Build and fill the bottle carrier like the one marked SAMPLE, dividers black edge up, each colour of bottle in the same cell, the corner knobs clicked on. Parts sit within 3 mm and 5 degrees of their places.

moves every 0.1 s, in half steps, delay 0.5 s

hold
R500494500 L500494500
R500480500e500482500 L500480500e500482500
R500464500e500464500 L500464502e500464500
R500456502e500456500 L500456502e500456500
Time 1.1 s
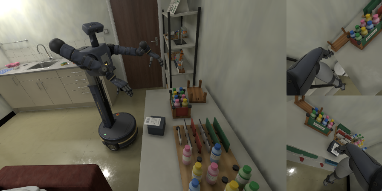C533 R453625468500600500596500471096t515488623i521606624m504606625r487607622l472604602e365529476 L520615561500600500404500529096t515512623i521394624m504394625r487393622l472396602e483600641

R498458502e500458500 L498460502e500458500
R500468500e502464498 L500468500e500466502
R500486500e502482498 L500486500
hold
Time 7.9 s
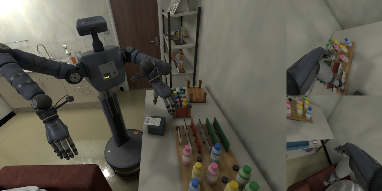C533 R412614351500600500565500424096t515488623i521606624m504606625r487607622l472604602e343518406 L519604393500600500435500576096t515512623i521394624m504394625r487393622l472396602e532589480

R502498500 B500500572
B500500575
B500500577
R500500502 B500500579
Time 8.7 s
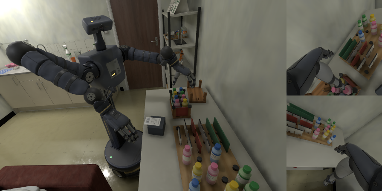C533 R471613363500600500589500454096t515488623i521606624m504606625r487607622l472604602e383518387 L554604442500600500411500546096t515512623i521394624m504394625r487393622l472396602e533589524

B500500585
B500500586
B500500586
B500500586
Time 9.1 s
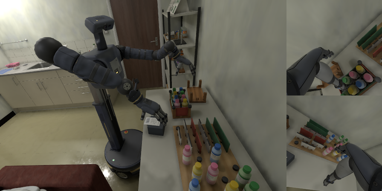C533 R509614385500600500598500481096t515488623i521606624m504606625r487607622l472604602e421518384 L567604485500600500402500519096t515512623i521394624m504394625r487393622l472396602e522589560

B500500585
B500500584
B500500583
B500500582
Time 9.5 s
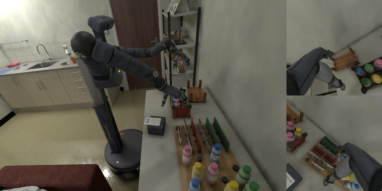C533 R534614410500600500600500504096t515488623i521606624m504606625r487607622l472604602e445518388 L567604520500600500400500496096t515512623i521394624m504394625r487393622l472396602e509589581

B500500580
B500500578
B500500575
B500500573
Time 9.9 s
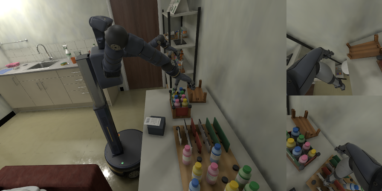C533 R557614449500600500595500532096t515488623i521606624m504606625r487607622l472604602e481518404 L557604564500600500405500467096t515512623i521394624m504394625r487393622l472396602e480589607

B500500570
B500500567
L500500498 B500500564
B500500561
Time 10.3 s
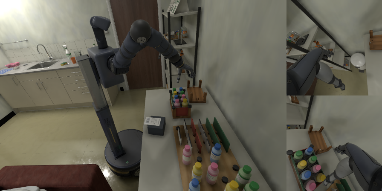C533 R565614481500600500586500552096t515488623i521606624m504606625r487607622l472604602e498518418 L541604593500600500414500448096t515512623i521394624m504394625r487393622l472396602e460589618

B500500557
B500500553
R500498498 B500500548
B500500544
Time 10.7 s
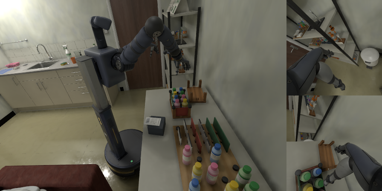C533 R567614517500600500571500570096t515488623i521606624m504606625r487607622l472604602e519518444 L517604621500600500429500430096t515512623i521394624m504394625r487393622l472396602e429589626

R500500498 B500500540
B500500536
L500500498 B500500532
R500500498 B500500527
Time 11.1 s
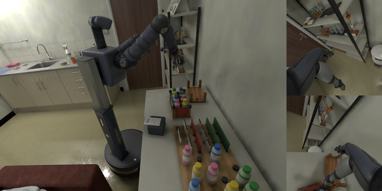C533 R563614540500600500560500580096t515488623i521606624m504606625r487607622l472604602e526518458 L499604635500600500440500420096t515512623i521394624m504394625r487393622l472396602e413589627

B500500522
L502498498 B500500516
R501500496 B500500512
B500500507
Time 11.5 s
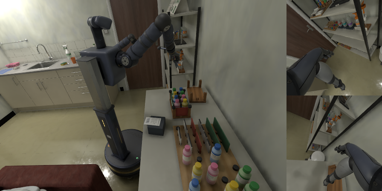C533 R558613557500600500550500587096t515488623i521606624m504606625r487607622l472604602e531518472 L483604644500600500450500413096t515512623i521394624m504394625r487393622l472396602e398589626

hold
hold
hold
hold
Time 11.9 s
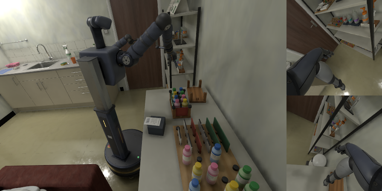C533 R555613566500600500544500590096t515488623i521606624m504606625r487607622l472604602e533518480 L474604648500600500456500410096t515512623i521394624m504394625r487393622l472396602e390589625

Ri501500500r500487501l500497502
Ri502500500m501500500r500460494l502476507
Rm502500500r502439468l506444494
Ri502500500m502500500r503448450l507438465
Rr502474452l505460454
Rr501494473l502489463
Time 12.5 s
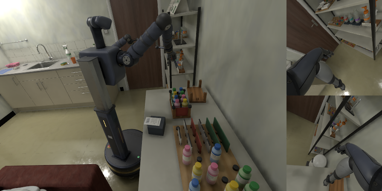C533 R555614567500600500544500590096t515488623i521606624m504606625r487604622l472604602e533518481 L473604648500600500456500410096t515512623i521394624m504394625r487393622l472396602e389589625

Rl500500487
Rl501500497 L498500500
R500500502r500500499l501500498
R497500506500498500500
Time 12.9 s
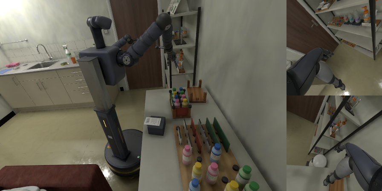C533 R555614567500600500544500590096t515488623i523605624m506606625r490542584l478541586e533518481 L473604648500600500456500410096t515512623i521394624m504394625r487393622l472396602e389589625

R494500511502496500500e509512496
R491500517504494499500e516522491
R490498521504490499500l500500499e520528490
R487496524504488499500e522534490
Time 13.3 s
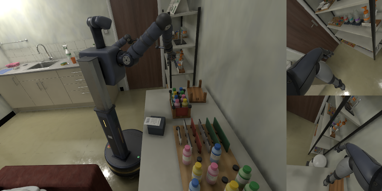C533 R555614567500600500544500590096t515488623i524605624m506606625r490540567l479538562e533518482 L473604648500600500456500410096t515512623i521394624m504394625r487393622l472396602e389589625

R486494530508488499500e525542486
R488490534511488498500e529552485
R489486537511488496500e530558481
R493480535513488496500e530570481 L500500500
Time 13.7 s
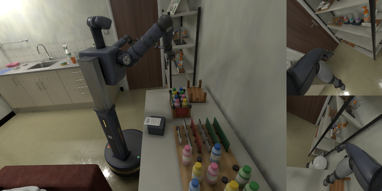C533 R553613571500600502539498592096t515488623i524605624m506606625r490540566l479539560e536522480 L473604648500600500456500410096t515512623i521394624m504394625r487393622l472396602e388589625

R500474533515490495500e527574475
R509466528518494493500e523580474
R521462520520496491500e519588473
R533458510520500491500e514598466
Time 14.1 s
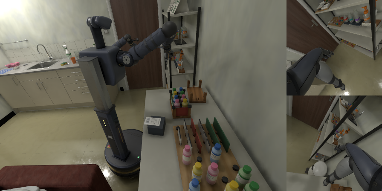C533 R550612577501600508531492595096t515488623i524605624m506606625r490540566l479539560e541529478 L473604648500600500456500410096t515512623i521394624m504394625r487393622l472396602e388589625

R543456498520506491500e507600465
R558458482520512491500
R572458464518516491500e490606464
R581466446516522493500e482604468
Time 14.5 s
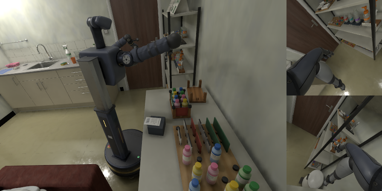C533 R551605584505598520525480595096t515488623i524605624m506606625r490540566l479539560e546545474 L473604649500600500456500410096t515512623i521394624m504394625r487393622l472396602e388589625

R592480423513528494500e470600462
R596488402511532494500e460600462
R596502377507536497500
R591518358504540501500
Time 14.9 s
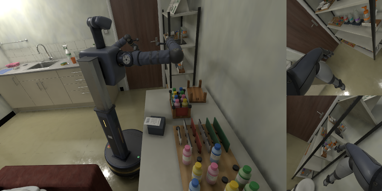C533 R565594582514593535529462588096t515488623i524605624m506606625r490540566l479539560e547573465 L473604649500600500456500410096t515512623i521394624m504394625r487393622l472396602e389589625

R582534342499542504500 L500500500
R566546329497542508500
R548558318494542509500
R531568312492544511500e422564473
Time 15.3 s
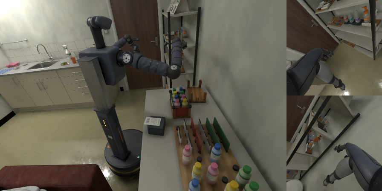C533 R584592565525589538545454577096t515488623i524605624m506606625r490540566l479539560e542590458 L473604649500600500456500410096t515512623i521394624m504394625r487393622l472396602e388589625

R511574311491542515500e420556479
R489576317488540518500e422548483
R471574326488536518500e423540486
R459572338490534519500e427534488
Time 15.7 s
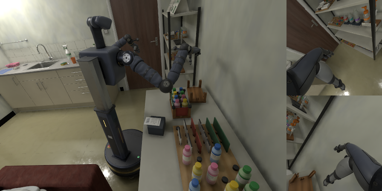C533 R602602523532591528571458556096t515488623i524605624m506606625r490540566l479539560e523614449 L473604649500600500456500410096t515512623i521394624m504394625r487393622l472396602e389589625

R450566352490532519500e433528490
R443558369490528519500e438522493
R441548389493524517500e446516494
R444540408494520513500e452512497
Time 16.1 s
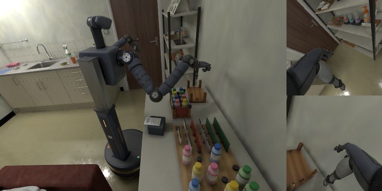C533 R601619481526596512589471534096t515488623i524605624m506606625r490540566l479539560e505625445 L473604648500600500456500410096t515512623i521394624m504394625r487393622l472396602e389589625

R450532428494516511500e462508499
R461524446496512509500e472504499
R472516464497508508500e482502499
R485508481
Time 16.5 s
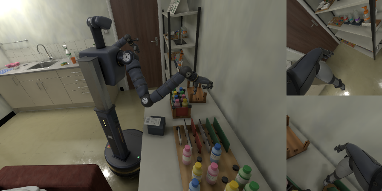C533 R588633450514599502598486515096t515488623i524605624m506606625r490540566l479539560e491631444 L473604648500600500456500410096t515512623i521394624m504394625r487393622l472396602e389589625

R495504495500502502500
R500500500
hold
hold
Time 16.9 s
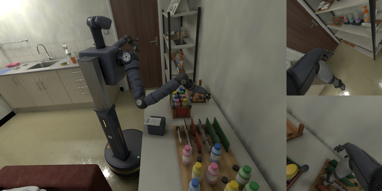C533 R579638438508600498600492506096t515488623i524605624m506606625r490540566l479539560e485632444 L473604648500600500456500410096t515512623i521394624m504394625r487393622l472396602e389589625

R506506491t500505501i500492501m500495500 L505498487505508497500
R514510480500502502500t500512501i500485501m500488500 L513496472511518494500
R517512475i500486501m500488500 L519498463516524491500
R517514473t500513500i500489500m500488500 L522500459516528489500
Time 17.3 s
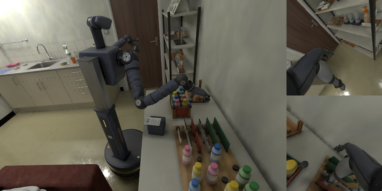C533 R578639436506600498600494504096t515488623i524605624m506606625r490540566l479539560e483632443 L473604649500600500456500410096t515512623i521394624m504394625r487393622l472396602e389589625

R520516471502502500500t500512500i500489500m500488500 L522500457519530487500
R522516468502504500500t500514500i500489500m500488500 L520500459519530487500
R523518464500504502500t500514500i500489500m500488500 L520502459519530487500
R523520462500504502500t500512500i500488500m500488500 L522502459519530487500
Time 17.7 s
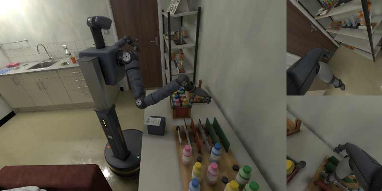C533 R580641433505600498600495504081t515498624i524592626m506596625r490540566l479539560e485631443 L476604644504600507447508416096t515512623i521394624m504394625r487393622l472396602e387591624

R523520462t500510500i500489500m500488500 L522502459518530489500
R525520462500502500500t500509500i500494500m500490500 L520502459516530489500
R525520462500504502500t500502500i500496500m500495500 L520504459517528487500
R523518462500504502500t500502500m500497500 L519504461519528487500
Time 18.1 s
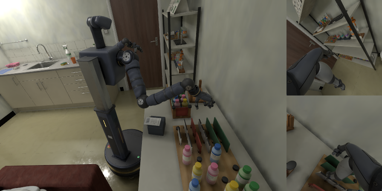C533 R585645426504600499600496502053t515513624i524579626m506582625r490540566l479539560e489629442 L481604635517597519431525433096t515512623i521394624m504394625r487393622l472396602e383595624

R523520462500504502500t500502499i500497499m500498499r500500499 L519506461519530487500e484512497
R525522464t501512497i499493498m500493498r500500498l500501498 L521504461519530487500
R525522464500504500500t500503500i500499500m500498500r500500499l500501500 L522506459519530487500
R523522464500504500500t501509498i499496499m500496499r500501498l500501498 L522506459516530489500
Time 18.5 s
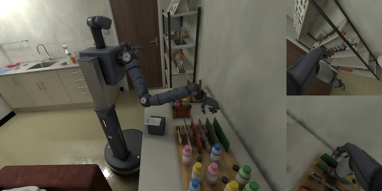C533 R590649418503600499600497500032t515523624i524570626m506570625r490540566l479539560e493627441 L486604627529592526422538451096t515512623i521394624m504394625r487393622l472396602e381598623

R521522465500504502500t499495502i500504501m500504501r500500501l500500501 L519506461516530489500
R520522469 L519506463519530487500
R517520475 L519508463519530487500
R512520480500502500500 L521508463519530487500
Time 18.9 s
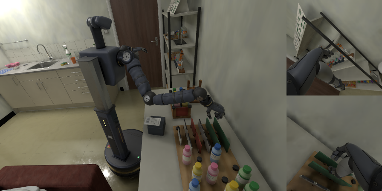C533 R596654409501600500600499496019t516530623i523564624m506565624r490540565l479539559e501622439 L492605618545583531417553480096t515512623i521394624m504394625r487393622l472396602e377603622

R511518484 L521508463519530487500
R508518487 L521508461517530487500
R505510493 L521510461516530489500
R501504496 L521510463518528489500
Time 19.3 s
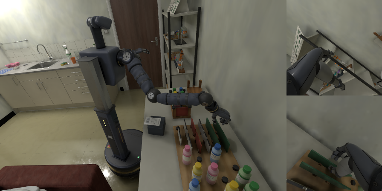C533 R600659403500600500600500495026t515527624i523567625m506568625r490540566l478539559e506618439 L497606610558576531420560503096t515512623i521394624m504394625r487393622l472396602e376605621

L521508463519528487500
L521510463519530487500
L521510463519530487500
L521510463518530489500
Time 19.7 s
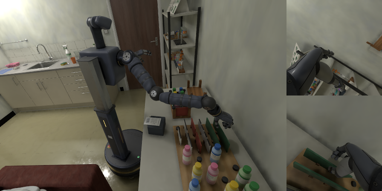C533 R602663399500600500600500494028t515525625i523568625m506569625r490540566l478539560e511615440 L503607600572564525431565532096t515512623i521394624m504394625r487393622l472396602e376605621

L523510464518530489500
L523512464518530489500
L523512464518530489500
L523512464519530487500
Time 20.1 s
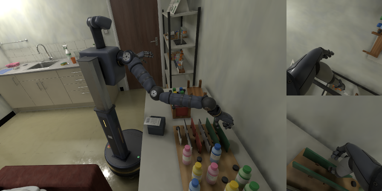C533 R602663399500600500600500494028t515525625i523568625m506569625r490540566l478539560e511615440 L508609592583554517447564556096t515512623i521394624m504394625r487393622l472396602e380601622

L523512464517530487500
L523512466518530489500
L523512466518530489500
L523512464518530489500
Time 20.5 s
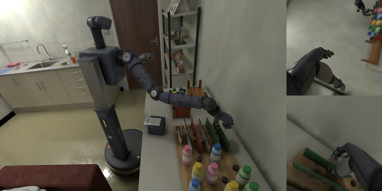C533 R602663399500600500600500494028t515525625i523568625m506569625r490540566l478539560e511615440 L513611583589545504468558575096t515512623i521394624m504394625r487393622l472396602e388594623

L523514464518528489500
L525514464518528489500
L525514464519530487500e554500469
L525514464519530487500e556512464
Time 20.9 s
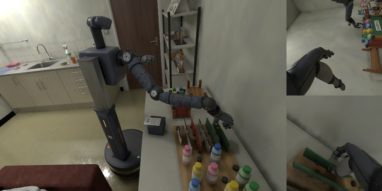C533 R602663399500600500600500494028t515525625i523568625m506569625r490540566l478539560e511615440 L519614575592537488492549587096t515512623i521394624m504394625r487393622l472396602e399590621

L525514464518530489500e552516459
L523514466518528489500e551518457
L520510471516522491500e544518459
L516508479511516494500e535514466
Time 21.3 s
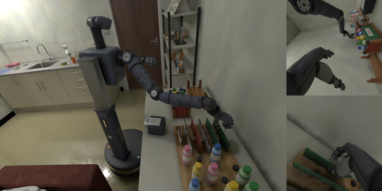C533 R602663399500600500600500494028t515525625i523568625m506569625r490540566l478539560e511615440 L523616567591532475513537592096t515512623i521394624m504394625r487393622l472396602e408588618

L508504489505510497500
hold
hold
hold
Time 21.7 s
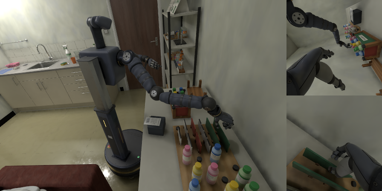C533 R602663399500600500600500494028t515525625i523568625m506569625r490540566l478539560e511615440 L528619559587528459536522591096t515512623i521394624m504394625r487393622l472396602e420591609

hold
hold
R497506495500502500500t500507500i500495500m500495500
R493514493500504500500
